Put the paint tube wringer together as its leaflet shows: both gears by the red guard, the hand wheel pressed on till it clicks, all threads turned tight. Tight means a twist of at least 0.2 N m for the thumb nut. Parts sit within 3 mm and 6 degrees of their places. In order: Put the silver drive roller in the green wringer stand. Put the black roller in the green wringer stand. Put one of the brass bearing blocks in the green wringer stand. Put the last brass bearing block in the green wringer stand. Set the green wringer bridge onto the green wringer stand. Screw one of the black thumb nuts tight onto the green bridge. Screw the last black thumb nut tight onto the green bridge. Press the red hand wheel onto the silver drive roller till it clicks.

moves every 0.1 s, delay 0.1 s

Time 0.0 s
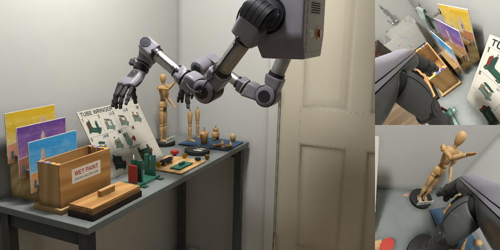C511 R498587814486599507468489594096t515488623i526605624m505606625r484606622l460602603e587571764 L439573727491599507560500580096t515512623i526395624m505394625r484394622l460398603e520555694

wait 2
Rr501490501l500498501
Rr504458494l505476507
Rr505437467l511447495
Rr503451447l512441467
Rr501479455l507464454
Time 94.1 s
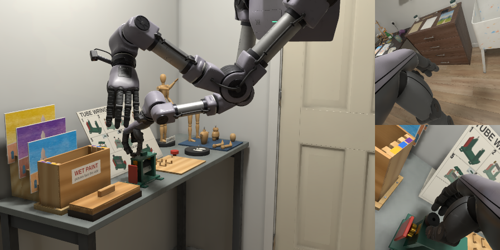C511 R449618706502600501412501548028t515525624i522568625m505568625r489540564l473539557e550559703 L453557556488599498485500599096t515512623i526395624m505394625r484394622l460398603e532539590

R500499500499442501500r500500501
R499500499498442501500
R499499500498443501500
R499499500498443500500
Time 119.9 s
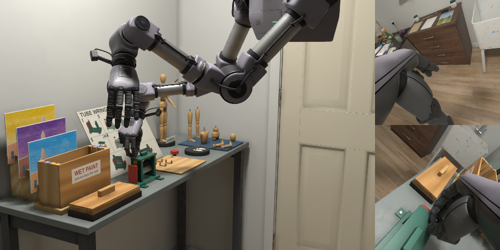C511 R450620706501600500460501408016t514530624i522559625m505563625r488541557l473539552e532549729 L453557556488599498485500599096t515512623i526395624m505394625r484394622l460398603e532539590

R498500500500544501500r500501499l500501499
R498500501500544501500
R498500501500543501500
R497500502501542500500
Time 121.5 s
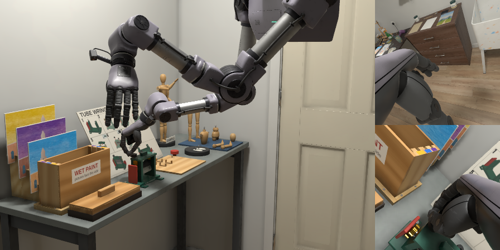C511 R447619706499600499403499523000t526550617i521556623m505556623r488543556l472541551e552559708 L452557556488599498485500599096t515512623i526395624m505394625r484394622l460398603e532539590

Ri498481493
hold
R506504500500498498500t498511494i499485493m500490495r500499501l500499501
R507503500500495498500t496495502i500497497m500501499r500498505l500499504
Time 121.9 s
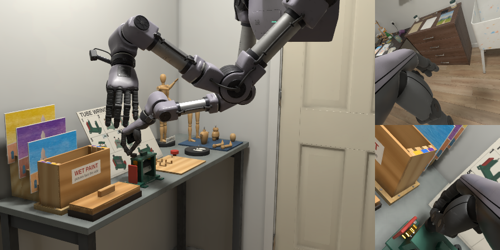C511 R447618706499600500403499524000t521551617i521557625m505555623r488543556l472540551e552559709 L452557556488599498485500599096t515512623i526395624m505394625r484394622l460398603e532539590

R507501500500482498500t494479506i501509500m500511502r500497507l501497507
R506500500500466499500t495475507i501511501m500513502r500499506l501498506
R504500501500457499500t496476506m500512502r500499505l500499504
R504502501500454499500t497479505m500505501r500500504l500500502
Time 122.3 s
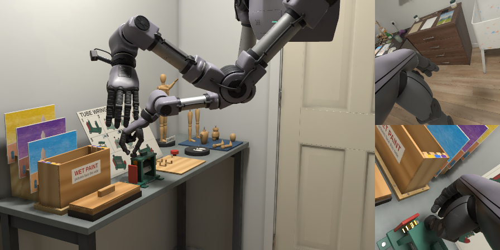C511 R448617706499600500400499491013t517538622i522566625m505566625r489541563l473537558e553557715 L452557556488599498485500599096t515512623i526395624m505394625r484394622l460398603e532539590

R505506500500454499500t496481503
R502506499499453500500t498493501m500499500r500500501
R501504499499466500500t499501500
R501501500499484500500
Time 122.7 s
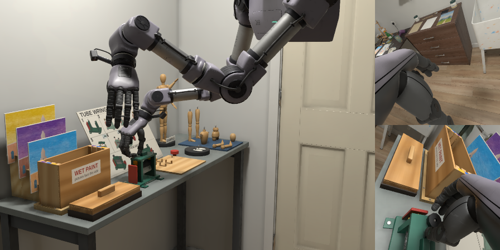C511 R449619706499600501425500433031t515523625i522568626m505569625r489540566l473538559e545553728 L452557556488599498485500599096t515512623i526395624m505394625r484394622l460398603e532539590

R502501500t500501500
R501501500499499499500
Rt500500499
Rt500502499i500499500m500499500
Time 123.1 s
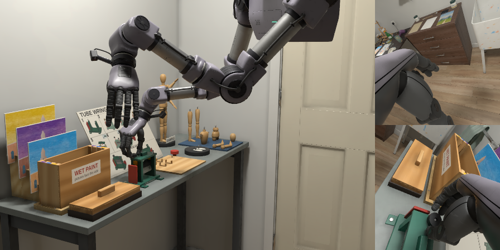C511 R449619706500600500431500428028t515525625i522568626m505569625r489540566l473538559e543551729 L452557556488599498485500599096t515512623i526395624m505394625r484394622l460398603e532539590

Rt500505500i500495500m500496500
Rt500504500i499494500m500495500
Rt500499500i499494500m500495500
Ri500499500m500495500
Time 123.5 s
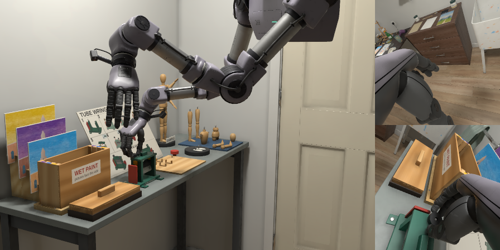C511 R449619706500600500431500428022t514528624i522564626m505565626r489540566l473538559e542551729 L453557556488599498485500599096t515512623i526395624m505394625r484394622l460398603e532539590

Rt501511497i500494498m500496498r500500499
Rt503528491i499488496m500490495r500500497l500500498
Rt504531489i499486495m500488494
R500499500500501500500i499486495r500500497l500500497
R499500499500512500500i499485495r500500497
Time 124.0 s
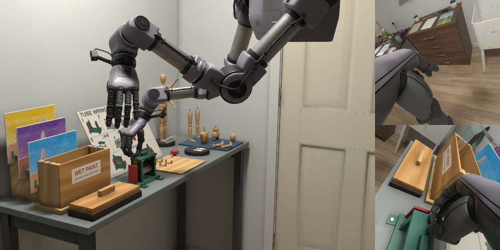C511 R449620706500600500431500428018t514530624i522563625m505563625r489540564l473538558e542551729 L453557556488599498485500599096t515512623i526395624m505394625r484394622l460398603e532539590

R499500499500528500500m500487494r500500497l500500498
R499500499500539500500t505531488i499484494m500486494r500500497l500500498
R498500500500542500500t508535485i499483493m500484492r500501497l500500498
R498500501501530501500t509538482i499483493m500481491l500501498
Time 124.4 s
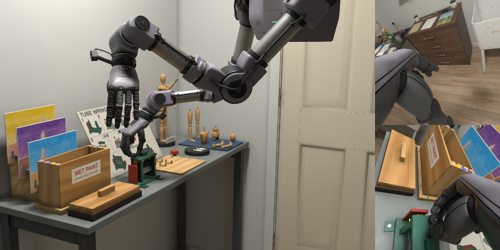C511 R450620705501600499411501455017t512530624i522560625m505564625r489540560l473538555e549554725 L453557556488599498485500599096t515512623i526395624m505394625r484394622l460398603e532539590

R498499502501514501500r500501498l500501498
Ri499487494m500480490r500501498l500501498
R498499504t512538482i499487495l500501498
R498499504501501500500
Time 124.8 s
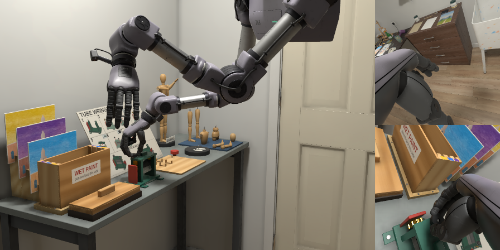C511 R449620705500600499402500480015t510531624i521558624m505564625r488542557l473539552e552557718 L453557556488599498485500599096t515512623i526395624m505394625r484394622l460398603e532539590

R498500504501514500500
R498500504501532500500
R498499504501532500500t513538481r500501499l500501499
R498499505501517500500
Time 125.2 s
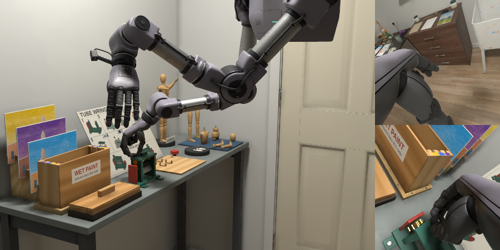C511 R449620704500600499400500507015t508531623i521556624m505566625r488542556l472539551e553558714 L453557555488599498485500599096t515512623i526395624m505394625r484394622l460398603e532539590

Rt517539481i499490496m500477489l500501500
hold
Rt508533485i499490496m500478490
R503501508502501499500t496500501i500496499m500492497
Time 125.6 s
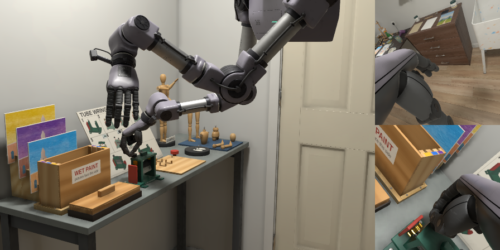C511 R447619704499600499401499514000t523551617i521556624m505560624r488543555l472540551e553558710 L452557555488599498485500599096t515512623i526395624m505394625r484394622l460398603e532539590

Rt492482506i500498499m500507502
Rt492481506i500498499m500510503
R505505500t494482506i500498499m500509503
Rt495484505i500499499m500505501
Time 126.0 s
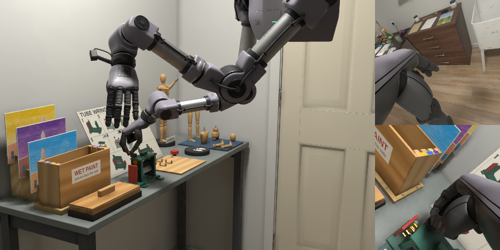C511 R447618706499600500401499515000t519546619i521557624m505564625r488543555l472540551e553558711 L452557556488599498485500599096t515512623i526395624m505394625r484394622l460398603e532539590

Rt496484504i500501499m500503500
Rt496476505i501506500m500506500r500499502l500499501
Rt496470505i501511501m500507499r500499505l500499504
Rt496468505i501511502m500505500r500499505l500499504
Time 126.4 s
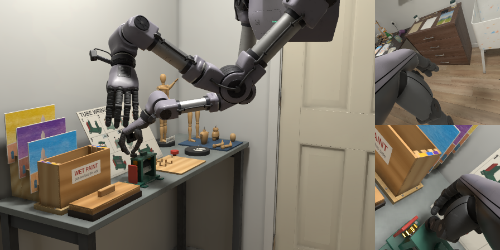C511 R447618706498600500401499516011t517539620i522561624m505570626r488542557l472540552e553558710 L452557556488599498485500599096t515512623i526395624m505394625r484394622l460398603e532539590

R506508500500500498500t496469504m500501500r500499505l500499505
R507509500t497471503i500504501m500499500r500499505l500499504
R505506500t499490501i500502500m500498500r500499504l500499504
R499488505500498500500t502510500r500499503l500499502
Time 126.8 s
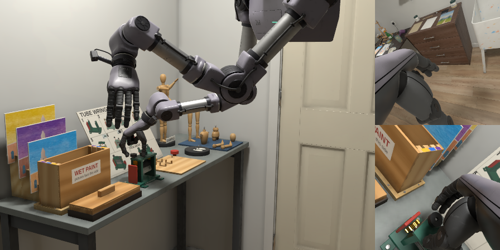C511 R449620706500600500401500516050t513507624i523570626m505573625r489541564l473538558e553558710 L453557556489599498485500599096t515512623i526395624m505394625r484394622l460398603e532539590

R499473511500496500500t502515500m500499500
R500475526500490500500t501512500
R501487541500483500500
R503504552500477500500
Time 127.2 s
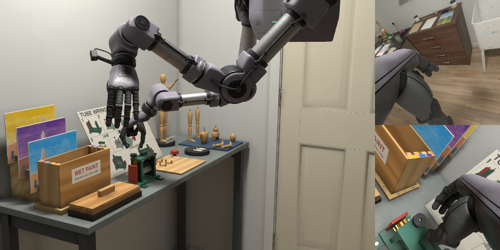C511 R449612713500600500400500506036t515521625i523571625m505572625r489540566l473538559e554557719 L453557556488599498485500599096t515512623i526395624m505394625r484394622l460398603e532539590

R505517553500473499500
R506526552499472499500
R506528551499473500500
R506534543499478501500
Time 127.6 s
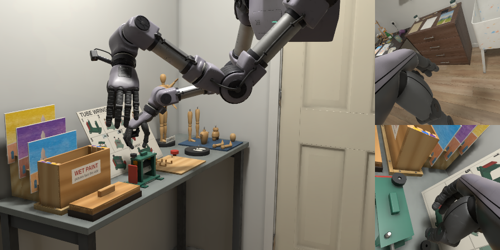C511 R451619734501600500405501468034t515522625i523571625m505572625r489540566l473538559e551546743 L453557556488599498485500599096t515512623i526395624m505394625r484394622l460398603e532539590

R506542529500484501500
R505536513500490501500
R503517504500495500500
hold
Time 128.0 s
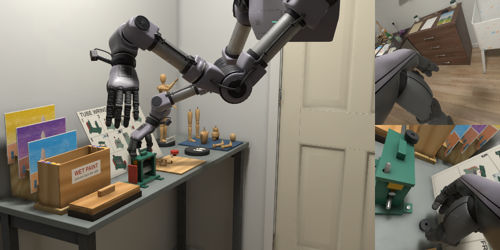C511 R453633745500600499414500449034t515522625i523571625m505572625r489540566l473538559e541543744 L453557556488599498485500599096t515512623i526395624m505394625r484394622l460398603e532539590

R500500501
hold
hold
R495515499
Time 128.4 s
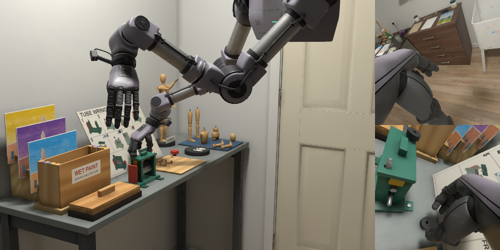C511 R453634745500600500414500448034t515522625i523571625m505572625r489540566l473538559e540543744 L453557556488599498485500599096t515512623i526395624m505394625r484394622l460398603e532539590

R492528498
R492531496
R497524499
R500515501
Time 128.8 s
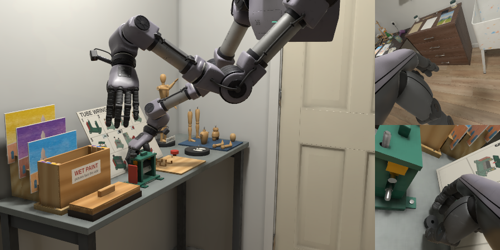C511 R451644744500600499414500448034t515522625i523571625m505572625r489540566l473538559e530544736 L452557556488599498485500599096t515512623i526395624m505394625r484394622l460398603e532539590

R500505500
hold
hold
Rt500502500i500499500m500498500
